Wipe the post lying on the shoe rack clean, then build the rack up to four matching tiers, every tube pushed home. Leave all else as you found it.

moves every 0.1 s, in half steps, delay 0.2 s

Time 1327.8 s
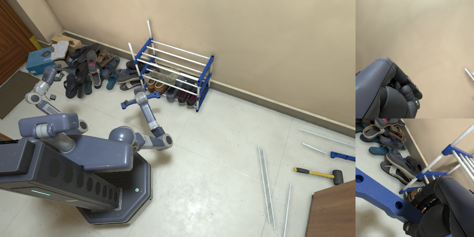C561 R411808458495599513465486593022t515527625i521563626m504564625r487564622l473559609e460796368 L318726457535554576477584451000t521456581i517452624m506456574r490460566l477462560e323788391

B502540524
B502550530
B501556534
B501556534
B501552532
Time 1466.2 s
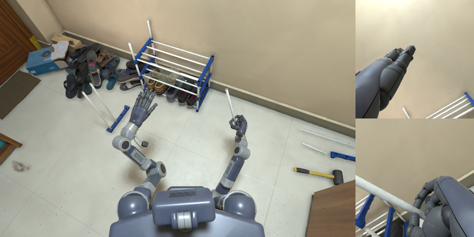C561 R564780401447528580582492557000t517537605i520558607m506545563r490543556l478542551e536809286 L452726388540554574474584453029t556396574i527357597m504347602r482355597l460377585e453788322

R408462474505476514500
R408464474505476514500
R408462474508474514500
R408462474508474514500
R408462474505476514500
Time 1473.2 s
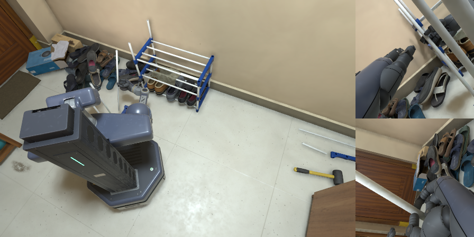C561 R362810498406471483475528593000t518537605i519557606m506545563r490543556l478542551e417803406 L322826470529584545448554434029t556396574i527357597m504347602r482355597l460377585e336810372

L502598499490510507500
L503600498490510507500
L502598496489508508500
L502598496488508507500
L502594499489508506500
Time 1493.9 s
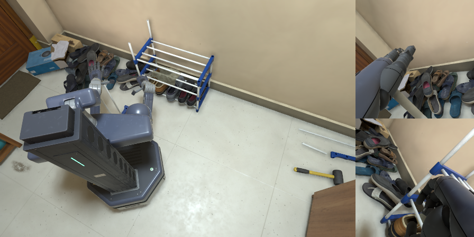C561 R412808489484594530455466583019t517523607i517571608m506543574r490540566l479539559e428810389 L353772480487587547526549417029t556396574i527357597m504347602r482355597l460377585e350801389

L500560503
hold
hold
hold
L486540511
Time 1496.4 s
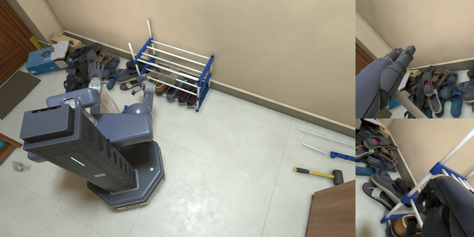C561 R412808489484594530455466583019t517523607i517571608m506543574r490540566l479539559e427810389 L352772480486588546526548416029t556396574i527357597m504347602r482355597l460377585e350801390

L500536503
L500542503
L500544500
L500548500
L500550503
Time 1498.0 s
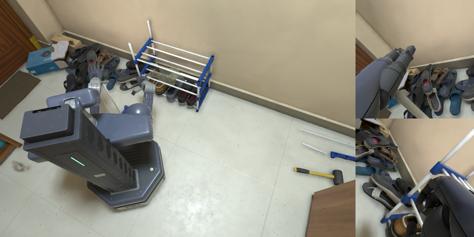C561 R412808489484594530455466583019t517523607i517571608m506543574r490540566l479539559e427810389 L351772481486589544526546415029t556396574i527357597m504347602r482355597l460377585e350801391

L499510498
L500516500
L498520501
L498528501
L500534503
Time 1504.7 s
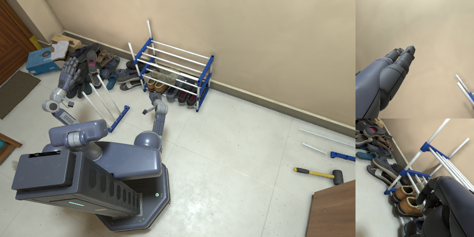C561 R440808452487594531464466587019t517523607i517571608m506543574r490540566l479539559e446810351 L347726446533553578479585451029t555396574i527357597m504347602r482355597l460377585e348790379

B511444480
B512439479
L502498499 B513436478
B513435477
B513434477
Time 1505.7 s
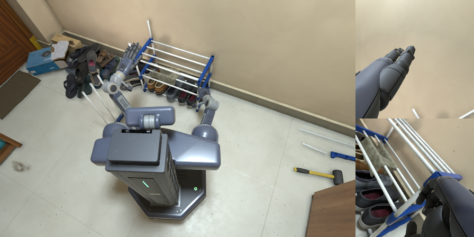C561 R525808460492594533478466591019t517523607i517571608m506543574r490540566l479539559e515810359 L432726469544554572472584454029t555396574i527357597m504347602r482355597l460377585e423790402

B508462487
B506471490
B504480493
B502489496
B502495498
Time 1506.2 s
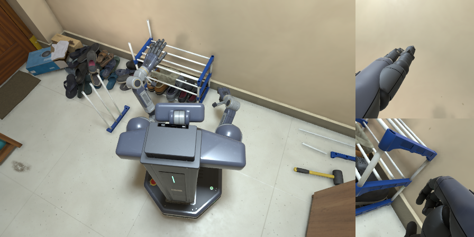C561 R557808459493594533483466592019t517523607i517571608m506543574r490540566l479539559e540810360 L464726474548554569469584456029t555396574i527357597m504347602r482355597l460377585e451790408

B504492497
B508483494
B512474490
B516466487
B519458485
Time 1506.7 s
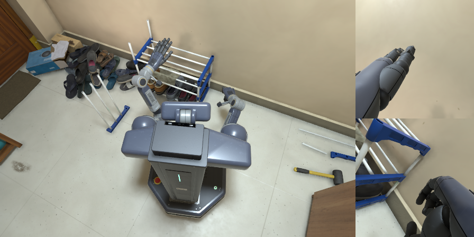C561 R565808460495594534484466593019t517523607i517571608m506543574r490540566l479539559e547810360 L472726475550553569469585457029t555396574i527357597m504347602r482355597l460377585e459790410

B522452482
B525447480
B526443479
B527440478
B528439477
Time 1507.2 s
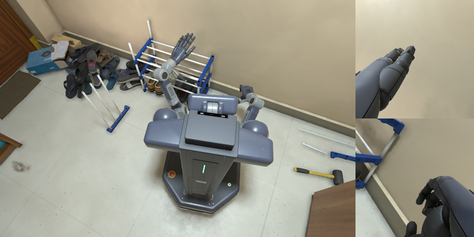C561 R598808463497594534490466594019t517523607i517571608m506543574r490540566l479539559e574810365 L507726484554553565466585459029t555396574i527357597m504347602r482355597l460377585e489790419

B528440477
B527441478
B525444479
B524448481
B521454483
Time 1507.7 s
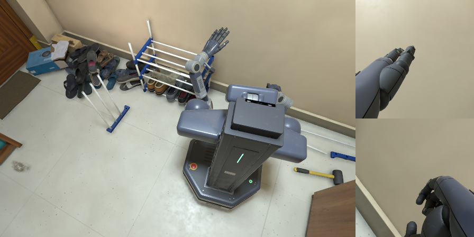C561 R644808464499594534499466594019t517523607i517571608m506543574r490540566l479539559e612810368 L555726493559554560462584462029t555396574i527357597m504347602r482355597l460377585e532790430

B518460485
B515468488
B512476491
B507485494
B503493497
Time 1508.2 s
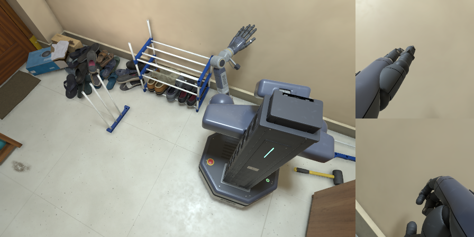C561 R678808462501594534504466594019t517523607i517571608m506543574r490540566l479539559e639810368 L591726496562554557460584464029t555396574i527357597m504347602r482355597l460377585e563790435

hold
hold
hold
hold
R514500492500506500500 L485502504500496500500
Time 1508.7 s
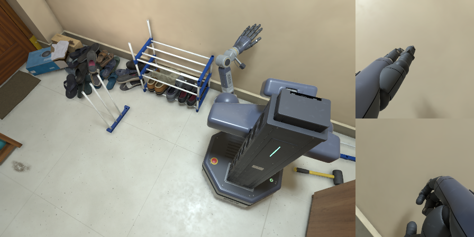C561 R683808461502594534505466594019t517523607i517571608m506543574r490540566l479539559e644810368 L597726497563553556460585465029t555396574i527357597m504347602r482355597l460377585e569790436

R531500481500512500500 L467506510500490500500
R555502466498518501500 L445510517499482498500
R572504453498526501500 L427514523497476500500
R581504444498532501500 L414518525497474500500
R584504439498532501500 L408520524497472500500
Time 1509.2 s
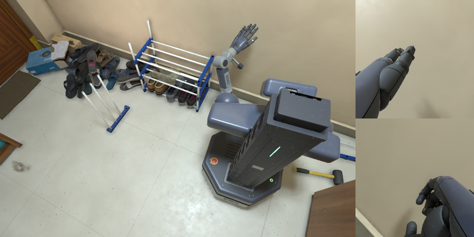C561 R690809457504594533513467593019t517523607i517571608m506543574r490540566l479539559e644810367 L590727499559553560463584461029t555396574i527357597m504347602r482355597l460377585e567791435

R583502434498532501500 L406520518497470500500
R580504430498534501500 L405518514497470500500
R574504426497534500500 L404520510498470501500e484508495
R571502421497534500500 L405520507498470501500e486504495
R566500418498534501500 L404518502497470500500
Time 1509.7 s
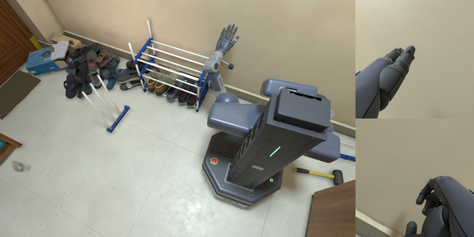C561 R713810440512595529542468585019t517523607i517571608m506543574r490540566l479539559e645810364 L564733506541555572476583450029t555396574i527357597m504347602r482355597l460377585e560794434

R563502414498534501500 L404518495497472500500
R558502411497534500500 L404520490497472502500
R553500407499534498500 L405520487497470502500
R547500407499532498500 L406518481497470500500
R543500405498532501500 L407518477497470500500
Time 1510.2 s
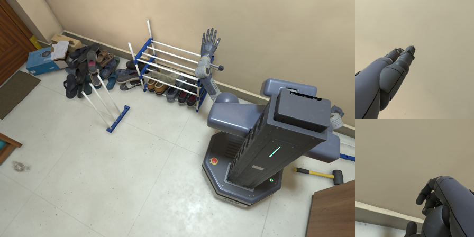C561 R732811416520595522567470568019t517523607i517571608m506543574r490540566l479539559e646811362 L537738506520557580490582444029t555396574i527357597m504347602r482355597l460377585e555796433

R537500407498532501500 L408518472498470501500
R532500413499530498500 L409518466497470502500
R522500433499524498500 L411518462497472502500
R513498455497516500500 L413518461496472501500
R506498478 L416518456496470501500e491504494
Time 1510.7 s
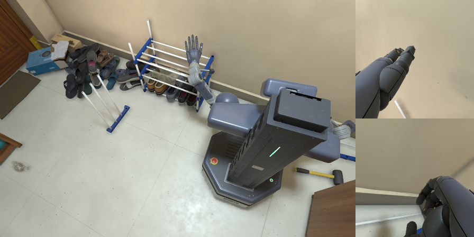C561 R743811391526595514584470545019t517523607i517571608m506543574r490540566l479539559e645811360 L510744499496559580506581441029t555396574i527357597m504347602r482355597l460377585e550799430

R501500494500502500500 L419516449497470502500
L423516448497472502500
L430516450498474501500
L447512463498480501500
L466506475498488501500
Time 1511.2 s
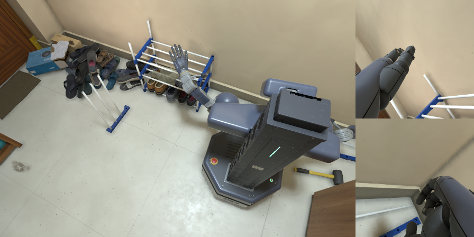C561 R745811385527596512587471539019t517523607i517571608m506543574r490540566l479539559e645811360 L484750485472562574522579442029t555396574i527357597m504347602r482355597l460377585e545801426

L484502489498494501500
L495500496
hold
hold
B503499500
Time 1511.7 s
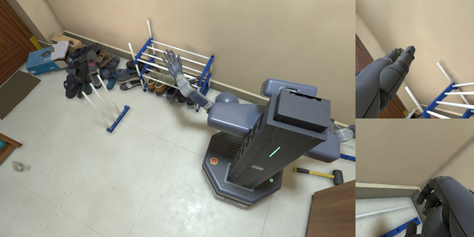C561 R745811385527596512587471539019t517523607i517571608m506543574r490540566l479539559e645811360 L477751481466562571526578444029t555396574i527357597m504347602r482355597l460377585e544801426

B513496501
B527492502
B540488503
B549485503
B554484504
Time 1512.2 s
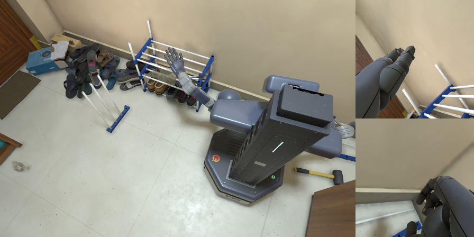C561 R750810392527596512587470539019t517523607i517571608m506543574r490540566l479539559e649811365 L482751487466562571527578444029t555396574i527357597m504347602r482355597l460377585e547801431

R502500499 B555484504
B551485503
B543487503
B532491502
B519495501
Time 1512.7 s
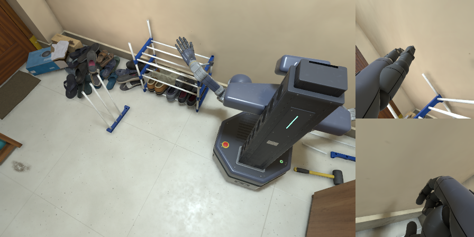C561 R767811418527596512587471540019t517523607i517571608m506543574r490540566l479539559e667811390 L498751510465562570527578444029t555396574i527357597m504347602r482355597l460377585e564801454

hold
hold
hold
hold
hold
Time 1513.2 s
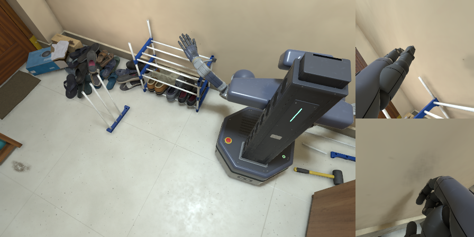C561 R771810424527596512587471540019t517523607i517571608m506543574r490540566l479539559e672811398 L501751515465562570528578444029t555396574i527357597m504347602r482355597l460377585e569801462

hold
hold
R503514498497496502500t500501500
R508534497494492505500t501506498i501495498m500500499r500500499l500500499
R513558498492488509500t500503500i500497500m500500501r500500501l500499500
R518576497488482511500t501505499i501495499m500500499r500500499l500500499
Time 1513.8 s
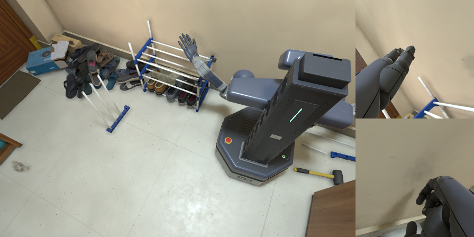C561 R771812424526596511586472542019t517523607i517571608m506543574r490540566l479539559e672811398 L501751515465562570528578444029t555396574i527357597m504347602r482355597l460377585e569801462

R518590497487478512500t501510497i502490497m500500497r500500497l500500498
R515596494487474512500t500499500i500498500m500500501r499500500l500501500
R512598493487472512500t500504499i500495499m500500499r500500499l500500499
R510598493488472511500t500494502i499506502m500500502r500500502l500500502
R504598492492472509500
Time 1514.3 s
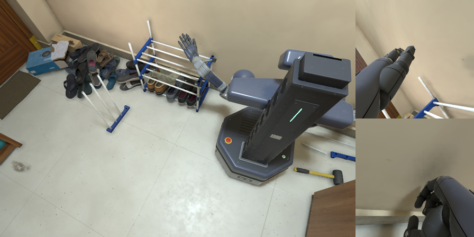C561 R775834423514599504579486559005t518532604i519561605m506543572r490540564l479539558e677810402 L502751515465562570527578444029t555396574i527357597m504347602r482355597l460377585e569801462

R500598490493470508500i499505502m500500502
R497596490496468508500
R493596488498468507500
R488592487499468506500
R485582486501470504500
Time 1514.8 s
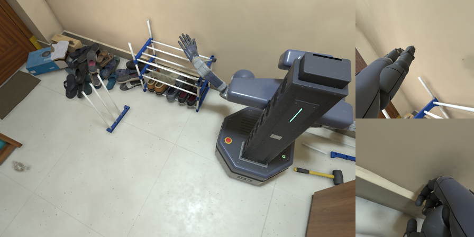C561 R776862420503600499560499580014t518527606i517567608m506543574r490540566l478539560e686808406 L502751515465562570527578444029t555396574i527357597m504347602r482355597l460377585e569801462

R486560488501476502500
R490538490502484499500
R496518495
hold
R500500500
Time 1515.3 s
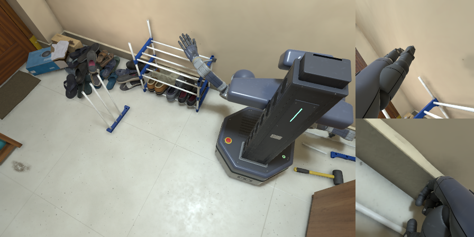C561 R772881417500600500539500592014t518527606i517567608m506543574r490540566l478539560e695806405 L502751515465562570527578444029t555396574i527357597m504347602r482355597l460377585e569801462

hold
hold
R502510493
R508524484
R513540478501500502500
R515550476500500503500
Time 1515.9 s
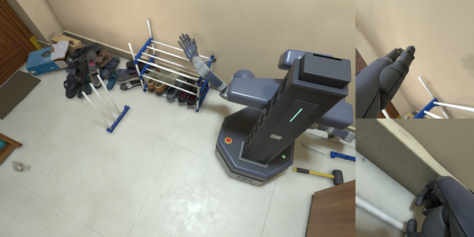C561 R773884416500600500538500592014t518527606i517567608m506543574r490540566l478539560e696806405 L502751515465562570527578444029t555396574i527357597m504347602r482355597l460377585e569801462

R510548483
R504542492
R500532497
R502520499
hold
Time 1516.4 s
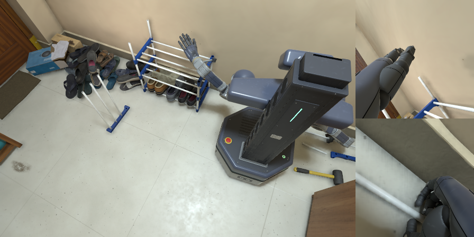C561 R775896412499600500538500592014t518527606i517567608m506543574r490540566l478539560e708801400 L502751515465562570527578444029t555396574i527357597m504347602r482355597l460377585e569801462

hold
Rt499505501i500496501
hold
hold
Ri501495501
R497506500
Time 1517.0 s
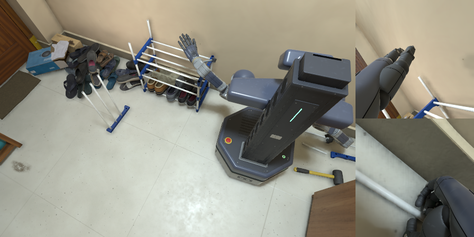C561 R775897412499600500538500592011t518528607i518565607m506543574r490540566l478539560e710800398 L501751515465562570528578444029t555396574i527357597m504347602r482355597l460377585e569801462

Rt499500500i500495500
Rt499497500i500495500
Rt500497500i500495500
hold
Ri500495500
Ri501495500
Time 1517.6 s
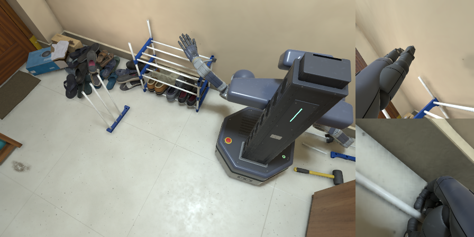C561 R776897412499600500538500592008t517528606i518560608m506543574r490540566l478539560e711800398 L501751515465562570528578444029t555396574i527357597m504347602r482355597l460377585e569801462

hold
Ri501495500
Ri500495500
hold
Ri500495500
Ri500497500
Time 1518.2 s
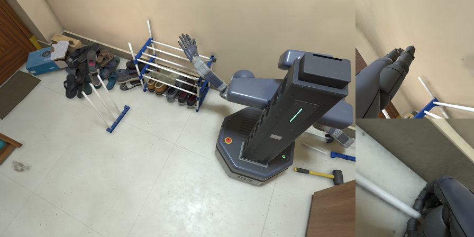C561 R776897412499600500538500592007t517528607i519556608m506543574r490540566l478539560e711800398 L501751515465562570528578444029t555396574i527357597m504347602r482355597l460377585e569801462

Rt500508497i501493496m500500498r500500499l501500499
Rt501516493i503487491m500500497r500500497l501500497
Rt502521489i504482487m500500497
Rt502518491i504483489m500500497r500500497
Rt502518491i504482489m500500497r500500497l501500498
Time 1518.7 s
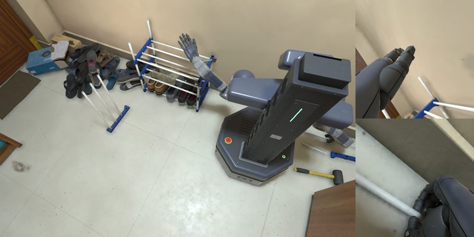C561 R776898412499600500538500592001t518532605i519554606m506543572r490540564l479539558e711800398 L502751515465562570527578444029t555396574i527357597m504347602r482355597l460377585e569801462

Ri504481488m500500497l501500498
Rt502517490m500500497r500500497l500500498
Ri504481487m500500497r500500497l500500498
R494500499
R494488499m500500497r500501497l500501498
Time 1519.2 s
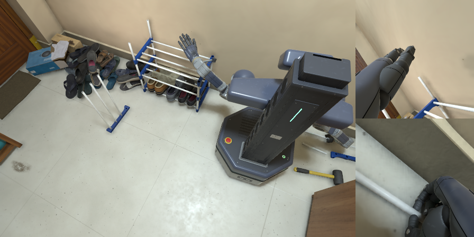C561 R776897412499600500538500592000t518534606i519554608m506543568r490540560l479539555e711800398 L501751515465562570528578444029t555396574i527357597m504347602r482355597l460377585e569801462

R497468500
R503444500i505480485m500501498l500501498
R498430501e462512529
R498420501m500501498r500501499l500501499
R500416500
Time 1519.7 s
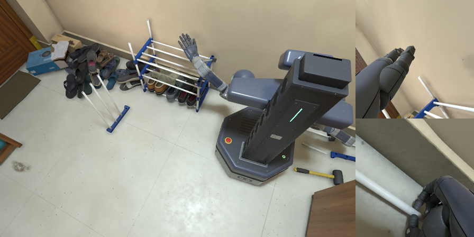C561 R775889412499600500538500592000t518534606i519555608m506544564r490541557l478541552e705803402 L502751515465562570527578444029t555396574i527357597m504347602r482355597l460377585e569801462

R500414500
R500424500t502516490i505480485r499502499
R500444500
R500466500
R500486500
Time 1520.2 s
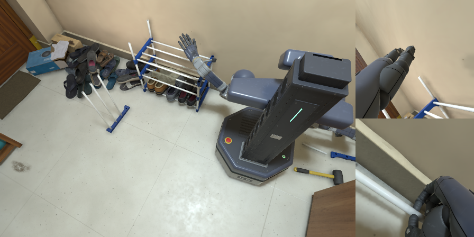C561 R775867412500600500538500592000t518534606i519555608m507545562r490542556l478541551e697805406 L502751515465562570527578444029t555396574i527357597m504347602r482355597l460377585e569801462

hold
hold
hold
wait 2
B496504500
B490510500
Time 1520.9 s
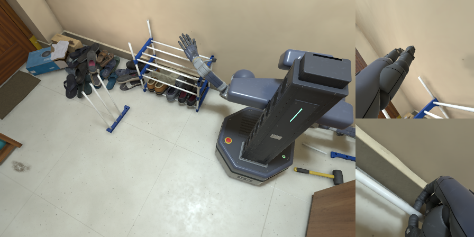C561 R775865412499600500538500592000t518534606i519555608m507545562r490543556l478541551e697805406 L502751515465562570527578444029t555396574i527357597m504347602r482355597l460377585e569801462

B483518500
B476525500
B470531499
B465537499
B461541500
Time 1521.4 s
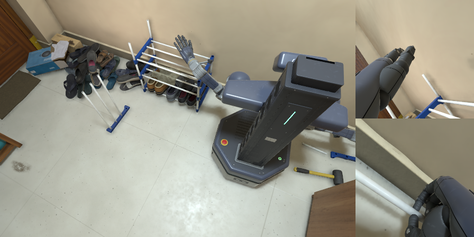C561 R766865408499600500538501592000t518534606i519555608m507545562r490543556l478541551e688805402 L493751511464562570527578444029t555396574i527357597m504347602r482355597l460377585e560801457

B457544500
B455546499
Rt502516491i505479484 B454548499
B454548500
B455547500
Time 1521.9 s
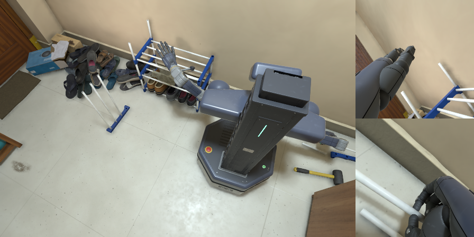C561 R737865394499600500539500592000t518534606i519555608m507545562r490543556l478541551e659805388 L464751498465562570527578444029t555396574i527357597m504347602r482355597l460377585e532801444

B457544499
B461541499
B465537500
B470531500
B476525500
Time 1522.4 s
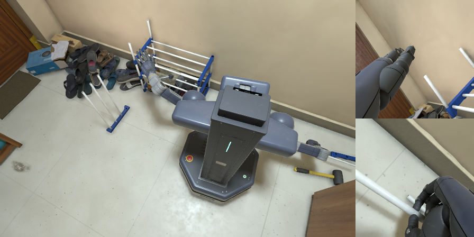C561 R706864379499600500539500592000t518534606i519555608m507545562r490543556l478541551e627805374 L432751483465562570527578444029t555396574i527357597m504347602r482355597l460377585e500801430

B483518500
B490511500
B496504499
hold
hold
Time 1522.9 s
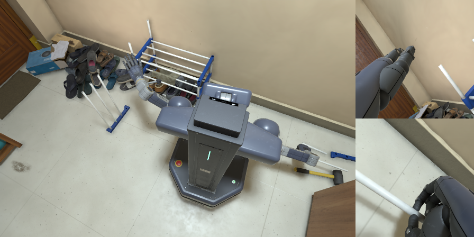C561 R690864372499600500539500592000t518534606i519555608m507545562r490543556l478541551e612805367 L417751476465562570527578444029t555396574i527357597m504347602r482355597l460377585e484801423

hold
R498496501
R496488511502502503500
R491478524506504505500
R484460545512506509500
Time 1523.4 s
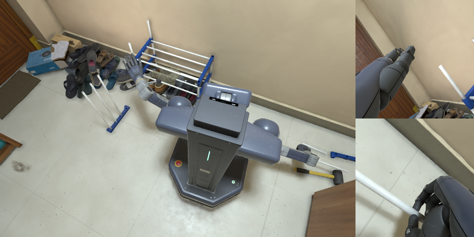C561 R690864372499600500539500592000t518534606i519555608m507545562r490543556l478541551e611805367 L417751476465562570527578444029t555396574i527357597m504347602r482355597l460377585e484801423

R476446561515506514500
R473438571518508517500
R473436573518508517500
R471434575518508517500
R471434575519510518500
